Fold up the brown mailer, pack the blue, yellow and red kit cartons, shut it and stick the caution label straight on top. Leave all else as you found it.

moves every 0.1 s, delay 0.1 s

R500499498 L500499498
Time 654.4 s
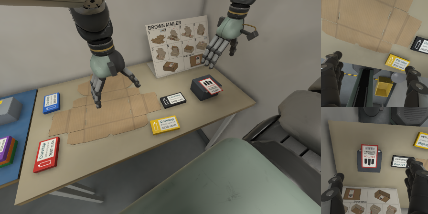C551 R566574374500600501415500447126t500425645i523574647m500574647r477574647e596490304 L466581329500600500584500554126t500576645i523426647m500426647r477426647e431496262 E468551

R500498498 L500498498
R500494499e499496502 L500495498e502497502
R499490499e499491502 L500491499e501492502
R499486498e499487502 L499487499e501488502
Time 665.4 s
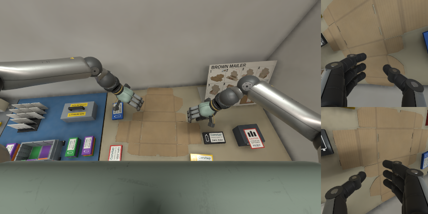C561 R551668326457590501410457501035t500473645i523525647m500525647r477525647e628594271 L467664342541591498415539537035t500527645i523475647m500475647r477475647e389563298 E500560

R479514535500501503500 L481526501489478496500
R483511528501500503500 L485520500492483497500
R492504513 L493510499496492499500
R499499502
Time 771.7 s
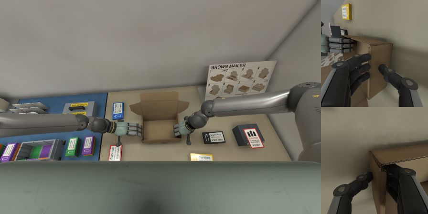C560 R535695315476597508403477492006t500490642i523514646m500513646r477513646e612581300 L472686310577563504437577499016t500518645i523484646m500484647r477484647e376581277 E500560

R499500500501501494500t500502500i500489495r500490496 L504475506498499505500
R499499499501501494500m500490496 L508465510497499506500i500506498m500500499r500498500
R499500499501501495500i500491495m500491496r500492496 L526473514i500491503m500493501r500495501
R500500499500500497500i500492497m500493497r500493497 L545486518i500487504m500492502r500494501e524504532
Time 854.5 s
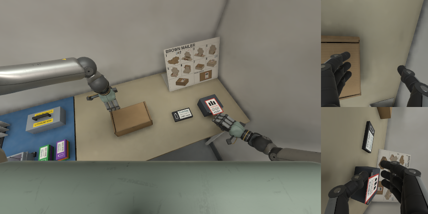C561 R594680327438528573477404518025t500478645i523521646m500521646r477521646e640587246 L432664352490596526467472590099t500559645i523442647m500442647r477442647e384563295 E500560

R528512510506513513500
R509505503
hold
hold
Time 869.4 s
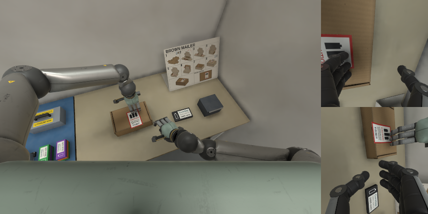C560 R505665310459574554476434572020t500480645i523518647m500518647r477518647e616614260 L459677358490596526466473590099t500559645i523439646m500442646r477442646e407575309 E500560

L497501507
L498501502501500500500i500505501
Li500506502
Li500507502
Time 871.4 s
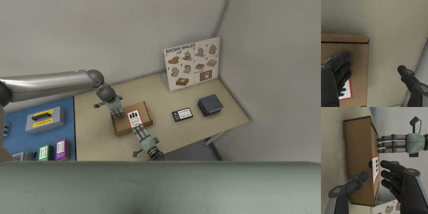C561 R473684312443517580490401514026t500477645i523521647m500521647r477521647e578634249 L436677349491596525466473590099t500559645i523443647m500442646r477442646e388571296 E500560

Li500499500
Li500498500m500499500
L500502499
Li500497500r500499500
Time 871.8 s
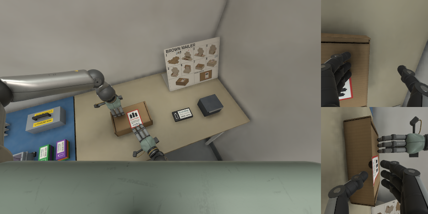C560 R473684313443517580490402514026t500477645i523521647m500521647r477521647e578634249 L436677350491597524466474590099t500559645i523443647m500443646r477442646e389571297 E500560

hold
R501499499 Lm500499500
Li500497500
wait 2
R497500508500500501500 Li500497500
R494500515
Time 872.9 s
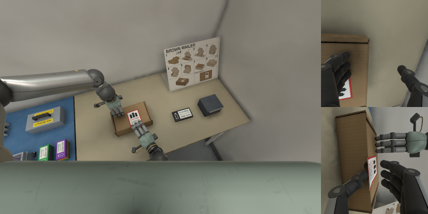C561 R472682317443517580490402514027t500477645i523521647m500521647r477521647e577634251 L436677350491597524466474590100t500559645i523442647m500442647r477442646e389571297 E500560

R499489503t500501499
R498490505
R497492507t500503499
R498496508
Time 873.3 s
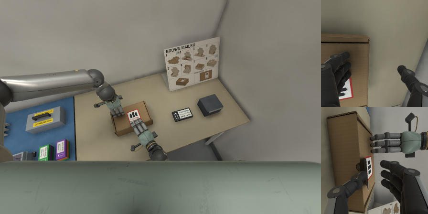C561 R471678320443517580490401514026t500477645i523521647m500521647r477521647e578633253 L436677350491597524466474590099t500559645i523442647m500442647r477442646e389571297 E500560

R499498504t500501500
hold
hold
Lm500498499
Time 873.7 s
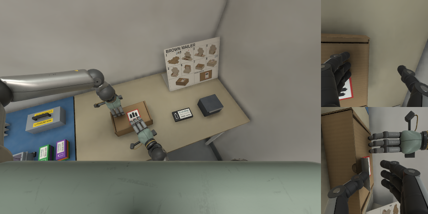C561 R470677321443517580490401514025t500478645i523521647m500521647r477521647e578633254 L436677350491597524466474590099t500559645i523441647m500442647r477442646e389571297 E500560

Rt500501500i500498500m500498500r500498500 Li500498499
R501500500t500504500i500495500m500494500r500495500
R500501501500501500500i500495500r500495500 L500504498m500500499
R500501502t500504500i500495500m500494500r500495500 Li500498500m500500501
R500501501t500504500i500494500m500494500r500495500
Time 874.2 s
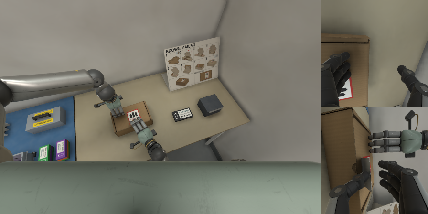C560 R470678322443517580490401514018t500481645i523517647m500516647r477517647e577633254 L436677350491597524466474590100t500559645i523442646m500441646r477442646e389571297 E500560

R500500501t500504500i500495500m500494500r500495500
R500500501t500504501i500494500m500494500r500495500e499499505 Lm500501500
Rt500504501i500494500m500494500r500494500
Rt500505500i500494500m500494500r500494500
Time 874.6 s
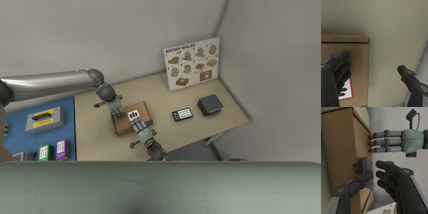C560 R470678322443517581490401514007t500485645i523511647m500510647r477511647e577633255 L436677350491597524466475590100t500559645i523442646m500441646r477441646e389571297 E500560

Rt500506500i500494500r500494500
Rt500506500r500495500 Lm500501501
Rt500502499i500499499m500498499r500499499 Lr500501501
Rt500504498i500498499m500495498r500498499 Li500498501
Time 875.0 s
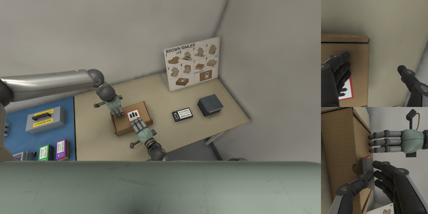C560 R470678322443517581490401514000t500489646i523505647m500506648r477506647e576633255 L436677350491597524466475590100t500559645i523442646m500442646r477442646e389571297 E500560

Rt500508495i500496497m500492496r500495497
Rt500512494i500494497m500491496r500494497 Lr500501500
L500504498i500498500
Ri500497499m500491496r500495498
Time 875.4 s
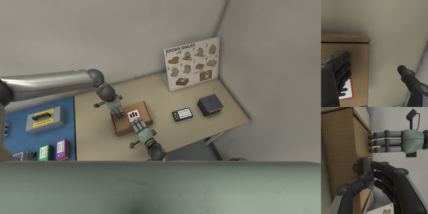C560 R470678322443517581490402514000t500491644i523501644m500505647r477504646e577633255 L436677350491597524466475591099t500559645i523442647m500442647r477442647e389571297 E500560

R500498501499500499500
R499491503494500495500 Lr500499500
R498484506488500491500
R498481508486499490500t500509496i500499500m500494498r500497499 Li500497500
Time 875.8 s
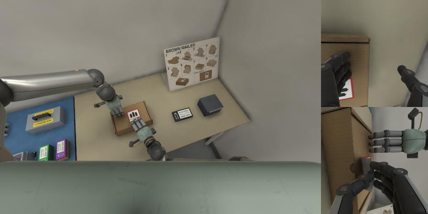C560 R469676323444526579485403521000t500491644i523500644m500504646r477501645e578633256 L436677350491597524466475590099t500559645i523442647m500442647r477443647e389571297 E500560

R497480509486499489500t500504498i500501501m500496499r500501501
R495479510485499489500t500502499i500503501r500503501
R495478512485499489500
R496481511487500491500i500501501m500494498r500501501 Lm500501500
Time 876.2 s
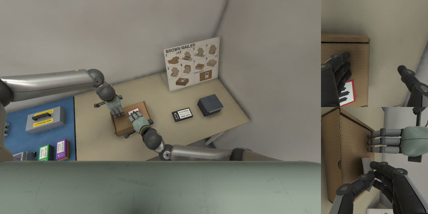C560 R468668328450551570470414542000t500492644i523501645m500505647r477502645e580630263 L436677350491597524466475591100t500559645i523442647m500442647r477442647e389571297 E500560

R497482510490500492500t500503499m500495498
R498485507492500494500
R498486505493500496500
R499489503495500497500 Li500497500
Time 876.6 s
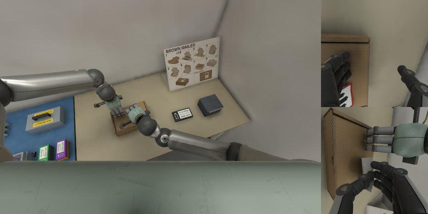C561 R466661331456566561462425554000t500492644i523501646m500504647r477502646e576629268 L436677350491597523466475591100t500559645i523442647m500442647r477442647e389571297 E500560

R500489503497500497500 Li500497499r500499499
R500490502498500498500
R500492501
R501495500e498499501
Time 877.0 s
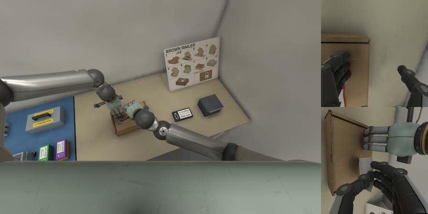C561 R466657333459570558459429557000t500492644i523501646m500504647r477502646e573630267 L436677350491597524466475590100t500559645i523442646m500442646r477442646e389571297 E500560

R501498500500500500500e500499502 Lr500500501
Li500497500
hold
R500499499500500501500 L500502498r500501500
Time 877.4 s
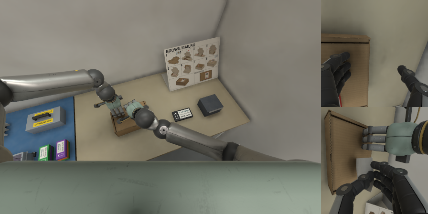C561 R466656333459571558459429557000t500492644i523501646m500503647r477502646e573629268 L436677350491597524466475590099t500559645i523442646m500442646r477441646e389571297 E500560

R500496501499500505500 L497494496501500501500
R500493505498501509500 L494484494501500502500
R499494510499501510500 L491478491i500501500m500499500
R497497514500501509500 L488480488m500499500
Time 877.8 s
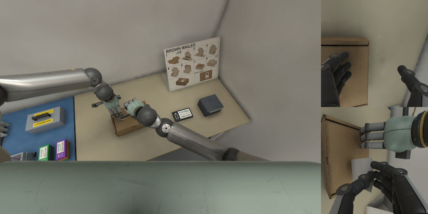C561 R465654335453568557466427559000t500492644i523501646m500503646r477502646e572631263 L434673348490597524466474590099t500559645i523440646m500443647r477442646e387569295 E500560

R495500519500501507500 L488487489i500502500
R493501522500500505500 L490491492
R494503518501500503500 L495495495
R497503511 L499498498
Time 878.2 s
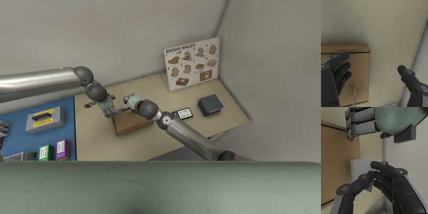C561 R462655344447563557473424559000t500492644i523501646m500503646r477502646e567632261 L429668344490596525466473590099t500559645i523441646m500442647r477442646e381566290 E500560

R502505499t500503499
R505507490
R507509483
R508509480501500501500t500503499i500499500
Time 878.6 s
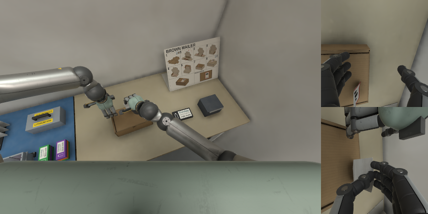C561 R463658343447563558474424559000t500493644i523501646m500502646r477502646e568632260 L429668344490596525466473590099t500559645i523441646m500442647r477442646e381565289 E500560

R507511480502500501500
R507512481r500499499
R507515483501500500500
R506516484502500501500
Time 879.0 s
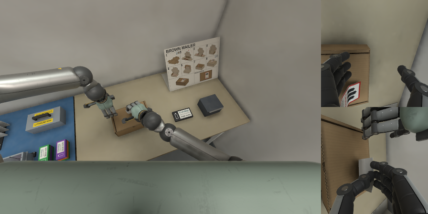C561 R466663335447561559474422557000t500493644i523501646m500503646r477502646e574633255 L429668344490596525466473590099t500559645i523441646m500442647r477442646e381566290 E500560

R506518485502500501500
R505518486502500501500
R505519488502500501500e506500494
R504519490502500501500e505500496
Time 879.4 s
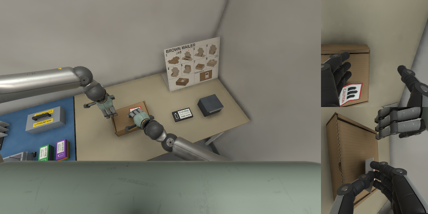C561 R468672328446558561475420555000t500493644i523500646m500503647r477501645e579634250 L429668344490596525466473590099t500559645i523441646m500442647r477442646e381566290 E500560

R503511494
R502503497
hold
hold
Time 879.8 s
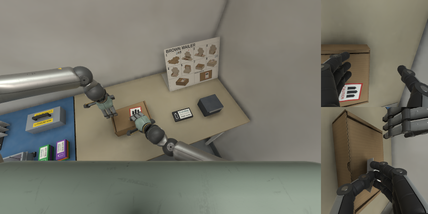C561 R469675327446557561476419554000t500493644i523500646m500503647r477501645e579634249 L429668344490596525466473590099t500559645i523441646m500442647r477442646e381566290 E500560

R499497501500496500500 L507498502
R499495502500493500500 L512498504
R500496503500493500500 L514497506501500500500
R499499502500493500500 L514497506
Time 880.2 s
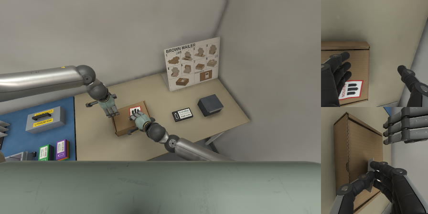C561 R468674328442558558472420552000t500493644i523500646m500503647r477501645e581633251 L432668345490596525466473590099t500559645i523441646m500442647r477442646e383566292 E500560

R498501501501493500500 L512497504
R499501500500495500500 L509498503501499500500
R500501499500497500500 L506498501
L503499499
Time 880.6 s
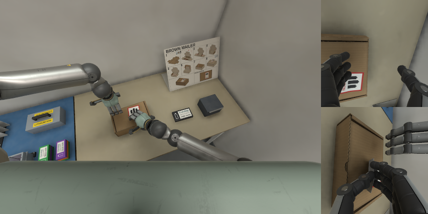C561 R467675328437558553468420550000t500493644i523500646m500503647r477501645e582632254 L436667348490596526466472590099t500559645i523441646m500442647r477442646e386567295 E500560

R501500499
hold
hold
R503499500
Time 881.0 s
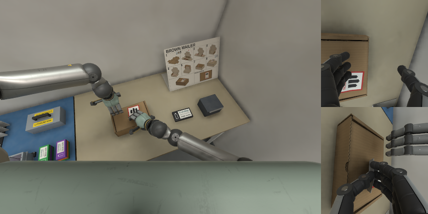C561 R467675328437557552467419549000t500493644i523500646m500503647r477501645e582632254 L436667348490596526465472590099t500559645i523441646m500442647r477442646e386567295 E500560

R506499501
R507499501
R506499500
R504499499
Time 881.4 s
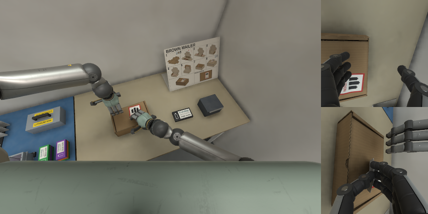C561 R469675329437557552467419549000t500493644i523500646m500503647r477501645e584632254 L436667348490596526465472590099t500559645i523441646m500442647r477442646e386567295 E500560

hold
hold
R499500499499497502500
R498500498498494505500
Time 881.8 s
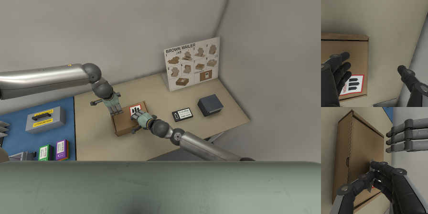C561 R469675329436557552467419549000t500493644i523500646m500503647r477501645e584632254 L436667348490596526465472590099t500559645i523441646m500442647r477442646e386567295 E500560

R498499498498494506500
R499499498498494505500
R499499498499496503500
hold
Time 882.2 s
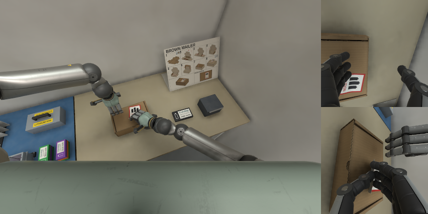C561 R468675328428554544469418549000t500493644i523500646m500503647r477501645e586631256 L436667347490596526465472590099t500559645i523441646m500442647r477442646e386567295 E500560

hold
hold
hold
R501499499501500498500
R500499498502500495500
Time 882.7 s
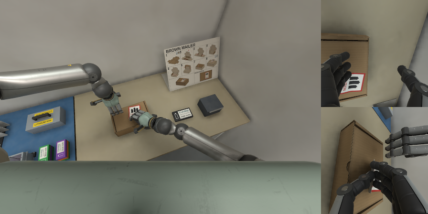C561 R468675328428554544469418549000t500493644i523500646m500503647r477501645e586631257 L436667348490596526465472590099t500559645i523441646m500442647r477442646e386567295 E500560

R499499497503500493500
R499498497503500493500
hold
hold
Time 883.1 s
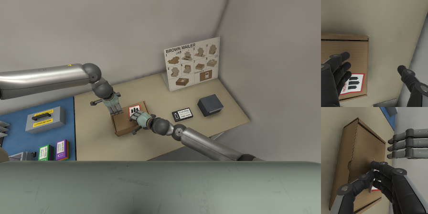C561 R467675327433558546462420546000t500493644i523500646m500503647r477501645e585631257 L436667348490596526465472590099t500559645i523441646m500442647r477442646e386567295 E500560

hold
L512500516500500498500
L524501532501500496500
L534501532501500495500e526503521
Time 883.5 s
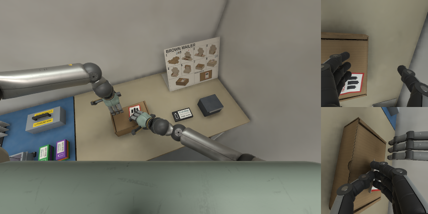C560 R467675327433559546461420546000t500493644i523500646m500503647r477501645e585631258 L438667350491596526465472590099t500559645i523441646m500442647r477442646e388567297 E500560

L538501523502500495500
L542499518503500494500
L544500514503500494500
L542500514502500495500
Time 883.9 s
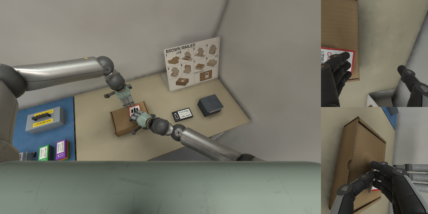C561 R467675327433559546461420546000t500493644i523500646m500503647r477501645e584631257 L453668362499596528463473589099t500559645i523441646m500442647r477442646e398569304 E500560

L536502512502500496500
L529508507
L522514503
L511514499
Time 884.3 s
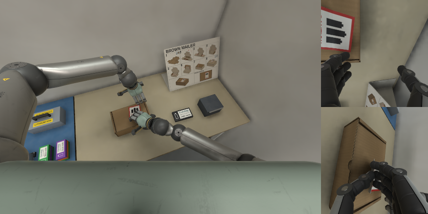C561 R467675327433559546461420546000t500493644i523500646m500503647r477501645e584631257 L470670368504595531461473588099t500559645i523441646m500442647r477442646e409573309 E500560

L501512497
L495507496
L492502496
L491499496
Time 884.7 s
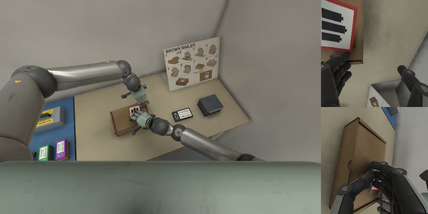C561 R467675327433559546461420546000t500493644i523500646m500503647r477501645e585631257 L471676367504595531461473588099t500559645i523441646m500442647r477442646e410576309 E500560

L491499496
L494499498
hold
hold
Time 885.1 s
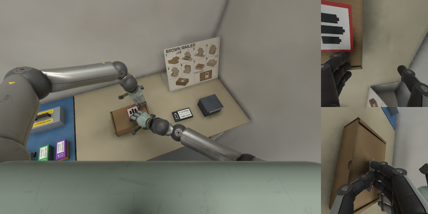C561 R467675327433559546461420546000t500493644i523500646m500503647r477501645e585631257 L468676367504595531461473588099t500559645i523441646m500442647r477442646e408576308 E500560

R502500499499500502500
R502501500498500504500
R503502500498500505500 L501497499
R502501499499500504500 L501494499500500501500
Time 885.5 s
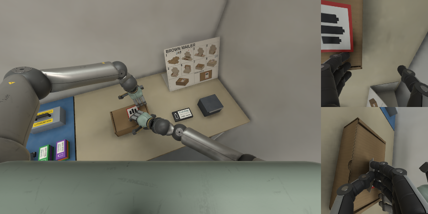C561 R468675327432557545464420547000t500493644i523500646m500503647r477501645e585631257 L468676367504595531461473588099t500559645i523441646m500442647r477442646e408576308 E500560

R502500499 L499490500499500504500
R501499499500500501500 L495487500498500506500e510490508
L482491495497499507500e501489504
L469497490497500507500e491492498
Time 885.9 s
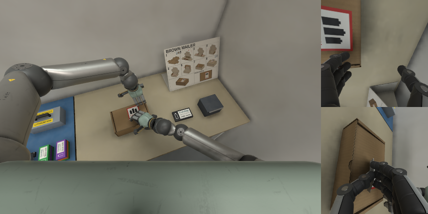C561 R468676327429555544467419548000t500493644i523500646m500503647r477501645e586631256 L467672367500596529463473589099t500559645i523441646m500442647r477442646e410573310 E500560

L466503488498500506500
R499499499 L470506489498500505500
L484504493
L497501498500500501500
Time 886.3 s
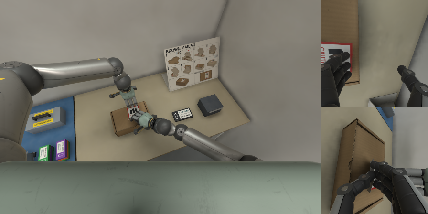C561 R468676327429555544467419548000t500493644i523500646m500503647r477501645e586631256 L453673363491596526465473590099t500559645i523441646m500442647r477442646e405571308 E500560

L501500499
hold
L502499500500500499500
L509498506502500495500
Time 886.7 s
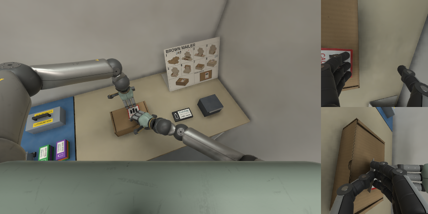C561 R468676327429555544467419548000t500493644i523500646m500503647r477501645e586631256 L452674362490596526465473590099t500559645i523441646m500442647r477442646e404571307 E500560

L516498511504499491500
L514501509503499492500
L508503504502500496500
L504505501
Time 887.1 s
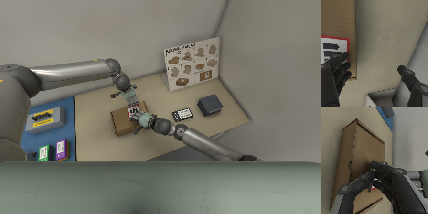C561 R468676328429555544467419548000t500493644i523500646m500503647r477501645e586631256 L457674366499596529462473588099t500559645i523441646m500442647r477442646e403573306 E500560

L501506500
L500504499
hold
R502499500500498500500
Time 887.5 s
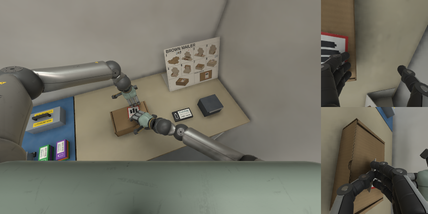C561 R468676328429555544467419548000t500493644i523500646m500504647r477501645e586631256 L458676367500595530462473588099t500559645i523441646m500442647r477442646e404574306 E500560

R504499500500496500500
R505500501500495500500
R507500502500494500500 Li500501501
R505499501
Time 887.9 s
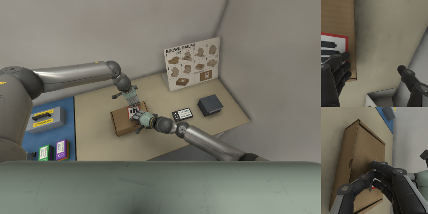C561 R469676328427555541465419546000t500493644i523500646m500504647r477501645e587630258 L458676367500596530461473588099t500559645i523442646m500442647r477442646e404574306 E500560

hold
Li500500501
hold
hold
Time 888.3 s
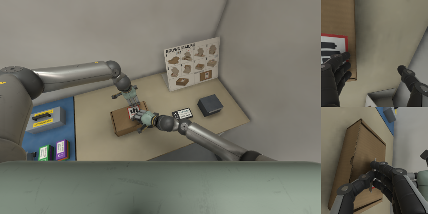C561 R470676328426555538463419545000t500493644i523500646m500504647r477501645e588629260 L458676367500596529462473588099t500559645i523442647m500442647r477442646e404574306 E500560

hold
R502499499
R504499499
R504500500
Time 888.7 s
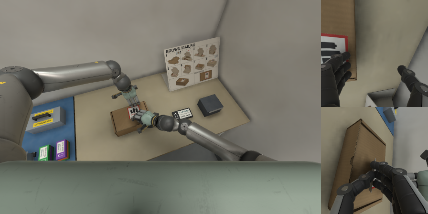C561 R470676328426555538463419545000t500493644i523500646m500504647r477501645e589629260 L458676367500596529461473588099t500559645i523442647m500442647r477442646e404574306 E500560

R504500500 L501501499i500500499
L501502499500500502500
L502503499498500505500
L503504500497500508500i500499500
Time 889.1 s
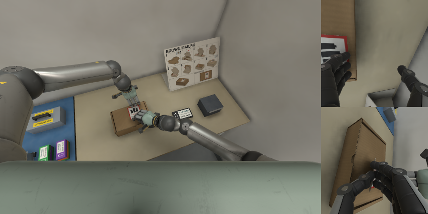C561 R472676328426555538463419545000t500493644i523500646m500504647r477501645e590629259 L458676367499596529462473588099t500559645i523443646m500442647r477442646e405574307 E500560

Rt500504498m500497498 L503505500497500510500
Rr500499500 L502504499
L501504498500500502500
L499503499501500501500
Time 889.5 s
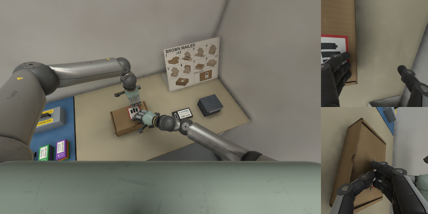C561 R471676328426555538463419545000t500493644i523500646m500506647r477501645e589629259 L458677367489597524465474590099t500559645i523442646m500443646r477443646e413574311 E500560

Rt500504498i500500499 L499503499r500499500
R501499500t500505498
R501499500m500493497 L499503498502500500500m500498500
L499504498502500498500i500499501
